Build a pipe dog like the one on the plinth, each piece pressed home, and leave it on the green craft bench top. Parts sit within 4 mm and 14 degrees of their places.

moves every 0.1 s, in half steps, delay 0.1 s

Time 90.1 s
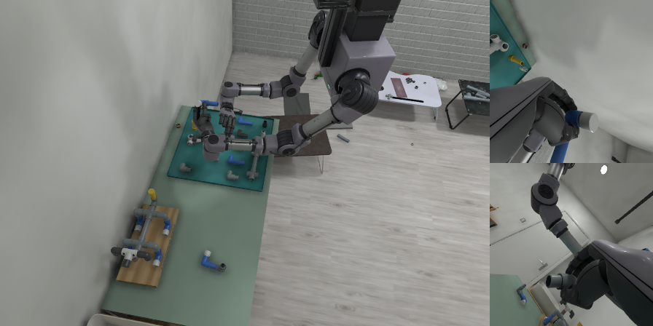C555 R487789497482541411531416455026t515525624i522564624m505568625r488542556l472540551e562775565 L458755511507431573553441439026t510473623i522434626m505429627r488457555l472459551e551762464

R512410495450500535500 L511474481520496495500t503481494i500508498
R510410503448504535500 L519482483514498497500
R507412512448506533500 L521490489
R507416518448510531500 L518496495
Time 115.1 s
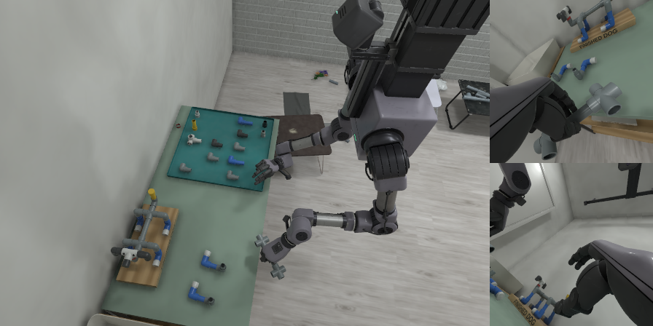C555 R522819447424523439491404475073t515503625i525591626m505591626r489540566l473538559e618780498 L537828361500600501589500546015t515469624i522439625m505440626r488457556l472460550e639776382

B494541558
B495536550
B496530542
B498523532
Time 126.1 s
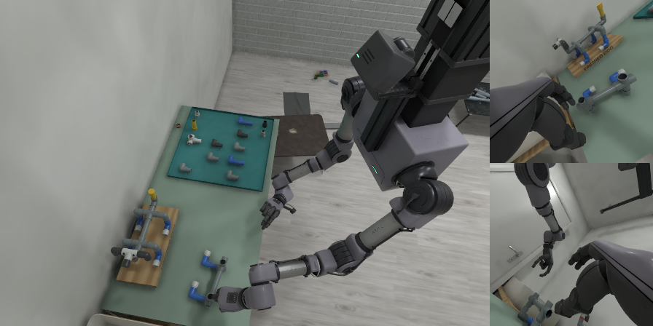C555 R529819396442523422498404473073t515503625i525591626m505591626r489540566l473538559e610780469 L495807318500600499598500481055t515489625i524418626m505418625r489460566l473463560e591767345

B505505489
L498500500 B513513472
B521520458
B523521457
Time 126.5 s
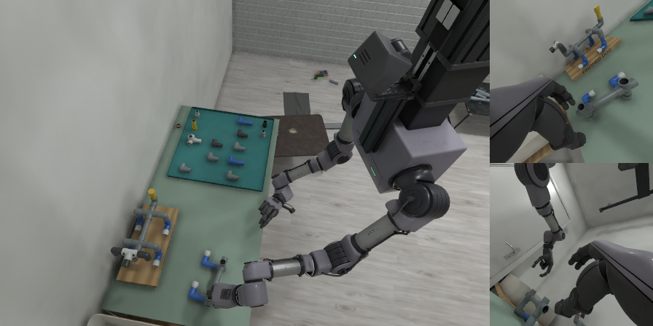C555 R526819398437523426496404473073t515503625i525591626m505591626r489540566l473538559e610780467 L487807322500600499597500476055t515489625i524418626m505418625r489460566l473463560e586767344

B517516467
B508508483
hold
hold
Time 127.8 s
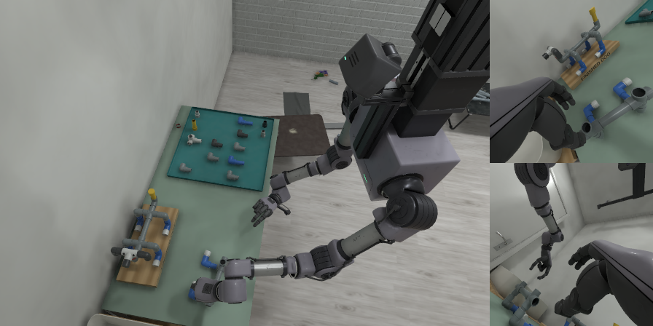C555 R520819399432523431494404474073t515503625i525591626m505591626r489540566l473538559e610780461 L475813326500600499595500468055t515488625i524418626m505418625r489460566l473463560e574767340

L502534498
L502520498
hold
hold
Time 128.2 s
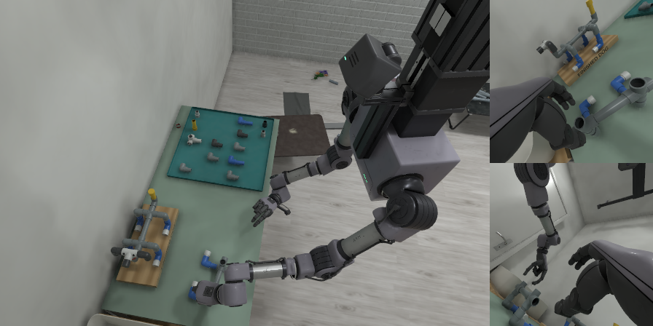C555 R520819399432523431494404474073t515503625i525591626m505591626r489540566l473538559e610780461 L475819326500600499595500468055t515488625i524418626m505418625r489460566l473463560e574767340

hold
L500504500t500496500i500503500m500504500
L500510500t500494500i500505500m500505500
L500520500m500505500
L500528500502498500500t500495500i500505500m500505500
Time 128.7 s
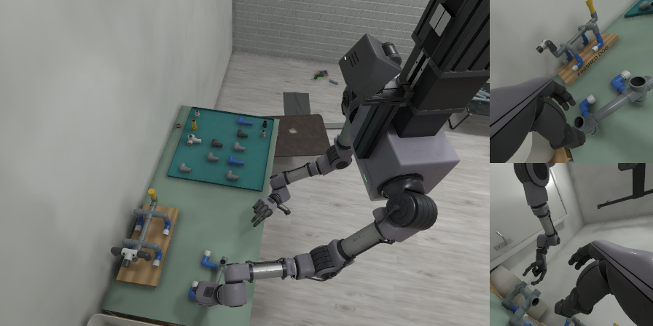C555 R520819399432523431494404474073t515503625i525591626m505591626r489540566l473538559e610780461 L475820326500600499595500468050t515486625i523421626m505421626r489460566l473463560e574767341

L500534500502498502500t500496500i499505500m500505500
L500536498t500496500i499506500m500505500
L500530498t500496500i499506500m500505500
L500520500502500500500t500496500i499506500m500505500
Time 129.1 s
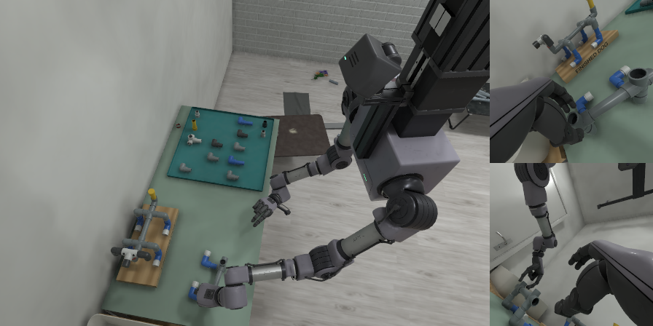C555 R520819399432523431494404474073t515503625i525591626m505591626r489540566l473538559e610780461 L475828326499600500595501469037t515480625i523428626m505428626r489460566l473463560e573767340

L500512500t500495500i499506500m500505500
Lt500495500i499506500m500506500
Lt500495500i499506500m500506500
Lt500495500i499506500m500506500
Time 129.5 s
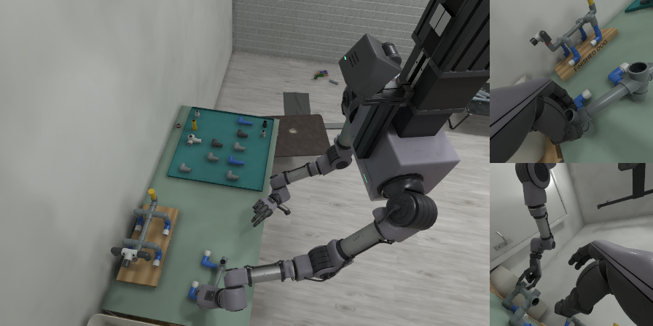C555 R520819399432523431494404474073t515503625i525591626m505591626r489540566l473538559e610780461 L475830326499600501595501469026t515475625i522434626m505433626r489460566l473463560e573766340

Lt500499500i500502500m500506500
Lt500497499i500503499m500501499
Lt502476492i499512495m500510495r500500498l500500499
Lt505456480i498522491m500518490r500500497l500500497
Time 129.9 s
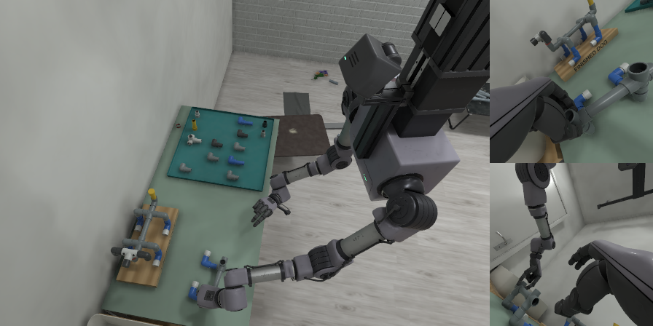C555 R520819399432523431494404474073t515503625i525591626m505591626r489540566l473538559e610780461 L475830326499600501595501469022t515475625i522438626m505438626r489460566l473463560e573767340

Lt508447467i498529486m500526485
Lt508449469r500500497
Li497530485m500527484r500500497l500500498
Ll500500498
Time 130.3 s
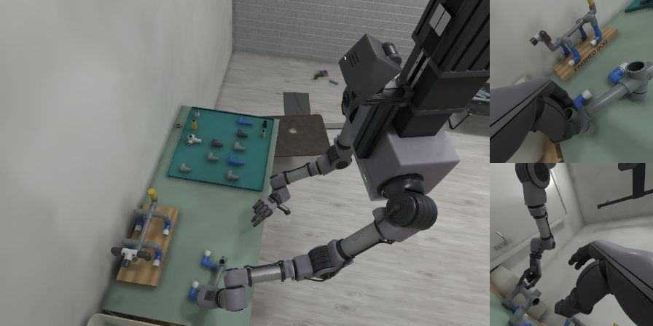C555 R520819399432523431494404474073t515503625i525591626m505591626r489540566l473538559e610780461 L475830326499600501595501469017t515470624i522438625m505437625r489460562l473463557e573767340

Lr500500497l500500498
Ll500500498
hold
L502500500500500504500r500499497l500499498
L502502498502500506500
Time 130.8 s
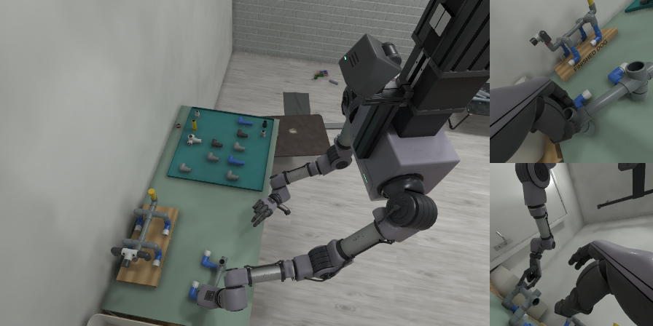C555 R520819399432523431494404474073t515503625i525591626m505591626r489540566l473538559e610780461 L475830326499600501595501469017t515470624i522438625m505437625r489460559l473463554e573767340

L504506498502500508500
L504508496502500508500m500528483r500499499l500499499
L504512500
L504514500502500502500
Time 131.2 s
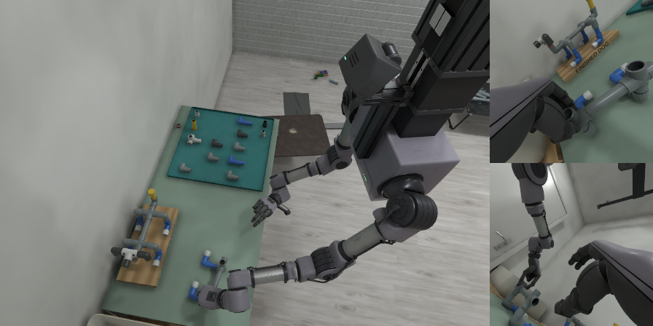C555 R520819399432523431494404474073t515503625i525591626m505591626r489540566l473538559e609780461 L475831325493600502595507469017t515470624i522438625m505437625r488458556l473461552e576768339

Lr500499500l500499499
L506514502
hold
hold
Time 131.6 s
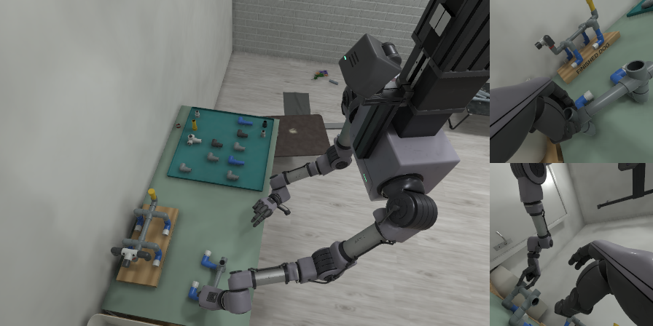C555 R520819399432523431494404474073t515503625i525591626m505591626r489540566l473538559e609780461 L475831325492600503595509469017t515470624i522438625m505437625r488457556l472460551e576768339

L506518502
L506520502
L508522502t508450468m500527484
L508524504
hold
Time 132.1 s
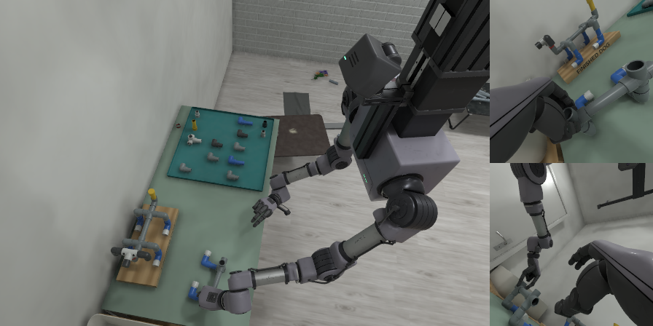C555 R519819399432523431494404474073t515503625i525591626m505591626r489540566l473538559e609780461 L475831325492600503595509469017t514469624i522438625m505437625r488457556l472460551e576768339

L510524505
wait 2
L510528505
L510530505
L512534507
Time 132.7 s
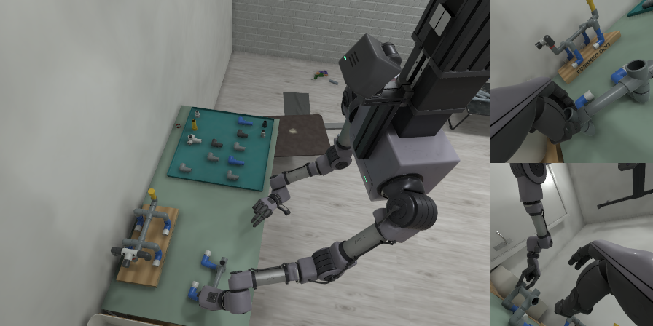C555 R519819399432523431494404474073t515503625i525591626m505591626r489540566l473538559e609780461 L475831325491600503595510470017t514470623i522438625m505438625r488457556l472460551e577769339

L512536507
hold
L514536507
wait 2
L512532507
L512526505
L510518505
L508508502498500496500
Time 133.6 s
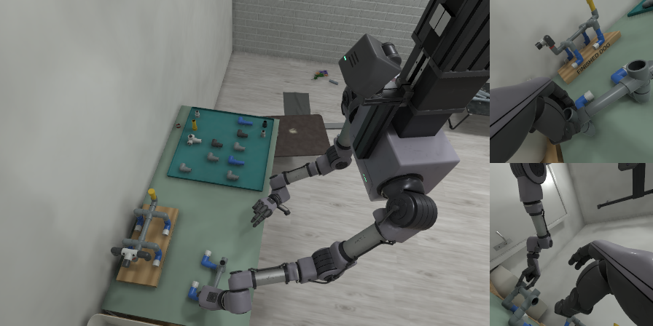C555 R519819399432523431494404474073t515503625i525591626m505591626r489540566l473538559e609780461 L475831325491600503595510470017t514470623i522439625m505438625r488457556l472460551e577769339

L506498502496500498500
L504492504494500500500
L500488502494500500500
L498492502496500500500
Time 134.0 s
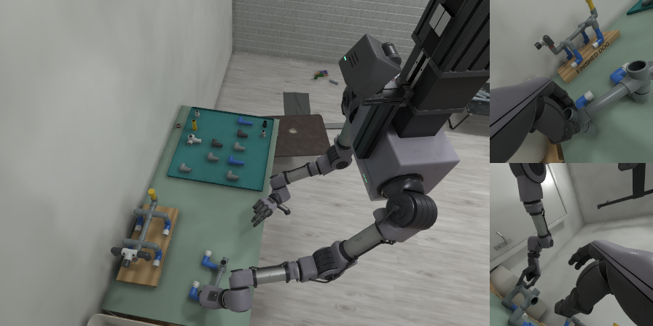C555 R520819399432523431494404474073t515503625i525591626m505591626r489540566l473538559e610780461 L476830326492600500595508470017t513470623i522439625m505438625r488457556l472460551e577769340

L498494500
hold
hold
hold
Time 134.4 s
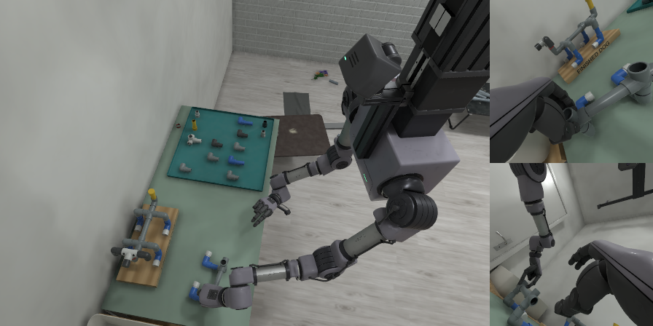C555 R520819399432523431494404474073t515503625i525591626m505591626r489540566l473538559e610780461 L475829326492600499595507470017t513470623i522438625m505437625r488457556l472460551e577769341

L500504498
L500508498504500500500
L500508498506500498500
L500506498506502498500
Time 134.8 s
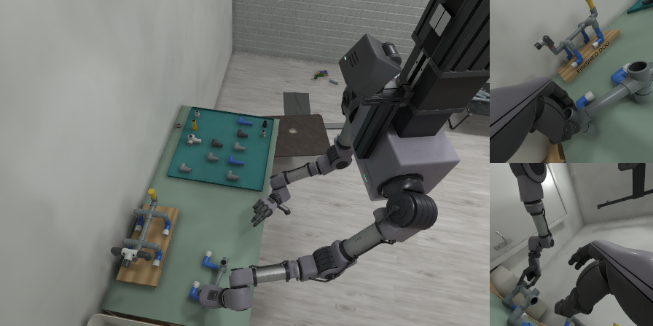C555 R520819399432523431494404474073t515503625i525591626m505591626r489540566l473538559e610780461 L476830326492600500595508470017t513470623i522439625m505437625r488457556l472460551e577769340

L500504500
hold
hold
hold
hold
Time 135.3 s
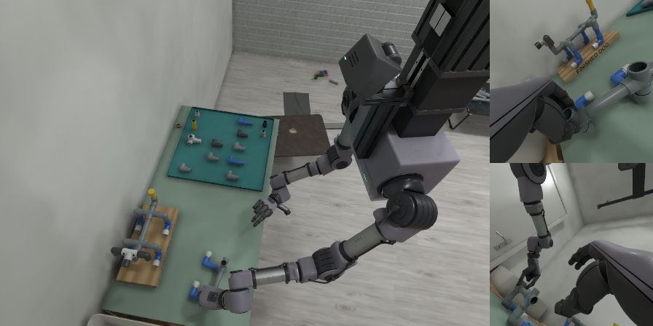C555 R520819399432523431494404474073t515503625i525591626m505591626r489540566l473538559e610780461 L475831325492600502595508469017t513470623i522439625m505437625r488457556l472460551e577769339

L500502502
hold
L500502502500500498500
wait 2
Lt505471489i499516494m500515493
R500500500 Lt500499500i500501500m500501500
Lt500501500i500499500m500499500
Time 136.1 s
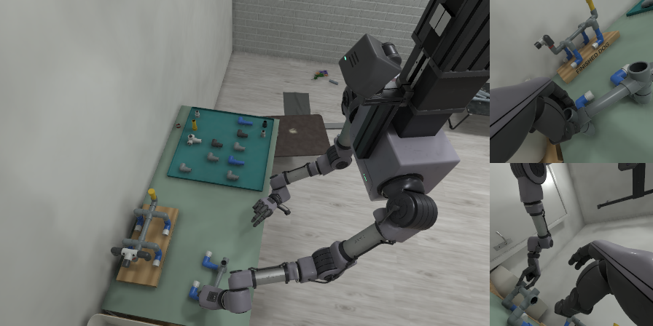C555 R520819399432523431494404474073t515503625i525591626m505591626r489540566l473538559e610780461 L475831326492600503595508469017t513471624i522438625m505438625r488457556l472460551e576769339

hold
L502500500t500499499i500499500m500499500
L502496500t500500499i500499500m500499500
L500484500t500504500i500495500m500495500
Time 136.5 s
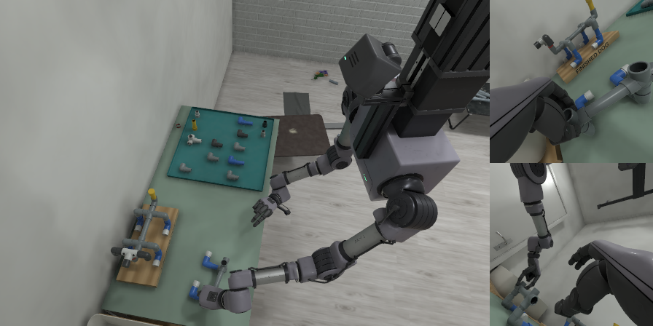C555 R520819399432523431494404474073t515503625i525591626m505591626r489540566l473538559e610780461 L476831326493600503595508469022t513473624i522436626m505435626r488457556l472460551e577769339

L502472502t501507500i501491499m500491499r500502504l500501504
L507462512500498496500t502510500i501489499m500488499r500501505l501502505
L515458527498494492500t502509501i501489500m500489500r500501505l501502506
L518464537497490490500t501509500i501490500m500490500r500501506l500501504
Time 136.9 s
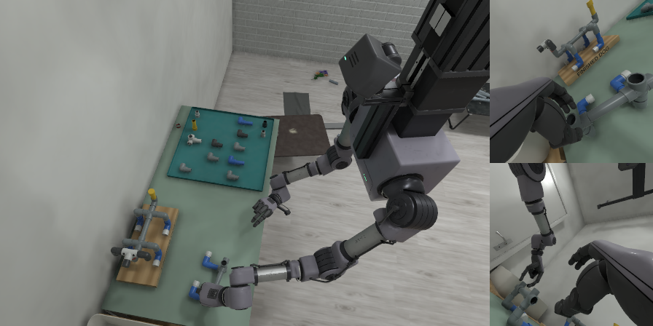C555 R520819399432523431494404474073t515503625i525591626m505591626r489540566l473538559e609780461 L477824328495600502595506471040t514481624i523427625m505425625r488459560l473462555e578770340

L520474539497488488500m500494500l500500503
L516484535499488488500t500503500i500496500m500497500r500501504l500500502
L511492525498490492500
R500500500 L505496510
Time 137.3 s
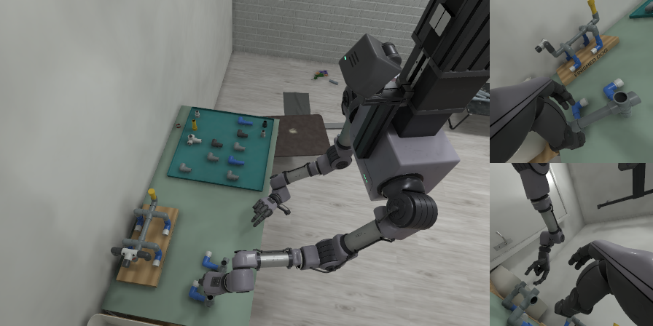C555 R520819399432523431494404474073t515503625i525591626m505591626r489540566l473538559e609780461 L481819335502600501598498479055t515488624i524419625m505418625r489460565l473462559e580772348

L504500502
hold
hold
B499500499
B492498489
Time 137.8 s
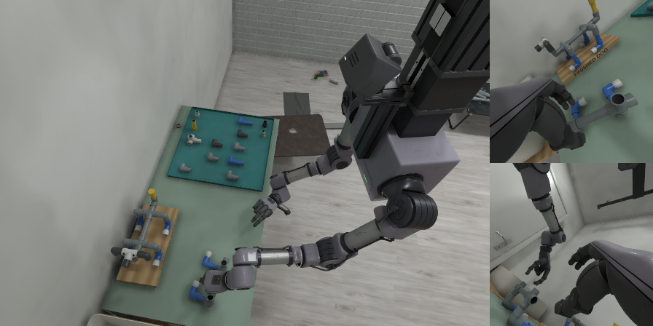C555 R520819399432523431494404474073t515503625i525591626m505591626r489540566l473538559e610780461 L482819336503600500598497480055t515488624i524418625m505418625r489460566l473462559e581772350

B479496472
B469494458
B468494457
B476495468
